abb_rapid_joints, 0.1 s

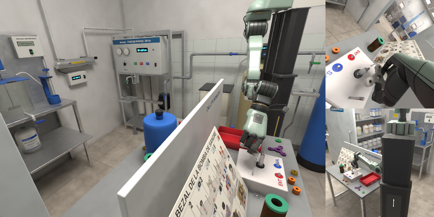R joints -71 29 82 -15 -77 1, 337 619 133, 19 -13 -97, 43 90 -4, 15, tips 23 32 129, 24 78 131, 8 54 75, -14 52 67. Torso joints 705. Base. Camera 670 1204 576, 4 -92 -38, -100 -3 -5
MoveAbsJ [-71.5,28.6,82.1,-14.8,-77.0,1.3], vmax, fine, tool0;
g_MoveTo 15.1;
Set_thumb [22.8,32.0,129.1];
Set_index [23.7,78.4,130.8];
Set_middle [7.9,54.0,75.3];
Set_ring [-13.6,51.9,67.5];
Set_torso [705.0];
Set_base [0.0,0.0,0.0];

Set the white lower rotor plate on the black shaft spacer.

MoveAbsJ [-72.5,29.1,84.3,-9.9,-77.1,-1.4], vmax, fine, tool0;
g_MoveTo 0.3;
Set_thumb [22.8,39.0,126.3];
Set_index [25.2,68.5,127.1];
Set_middle [8.0,53.2,75.9];
Set_ring [-13.6,52.0,67.5];
Set_base [0.1,0.0,0.0];
